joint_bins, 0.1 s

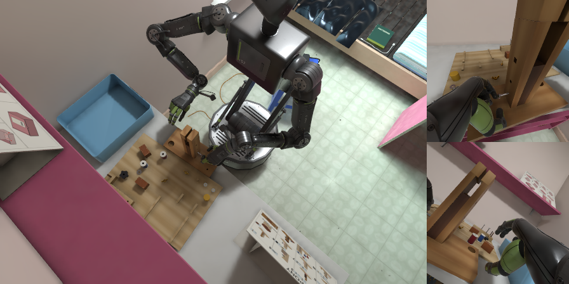R joints 62 50 -118 127 -47 -84 113, 443 -145 98, 76 10 -64, 64 8 77, 66, tips 15 6 125, 24 87 126, 6 88 126, -10 40 66, -21 39 60. L joints 11 24 -28 117 23 -62 59, 459 61 48, 8 -60 -79, -99 -14 0, 11, tips 17 -28 107, 18 -66 108, 6 -43 74, -10 -41 66, -21 -39 59. Torso joints 405. Base. Camera 741 359 1261, -27 -24 -93, -68 74 1

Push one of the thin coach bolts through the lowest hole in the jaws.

128 128 128 128 128 128 128 176 128 128 128 128 128 128 128 128 128 128 128 128 128 128 128 130 124 126 126 124 126 129 30 128 128 128 128 128 128 128 128 128 128 128 128 128 128 128 128 128 128 128
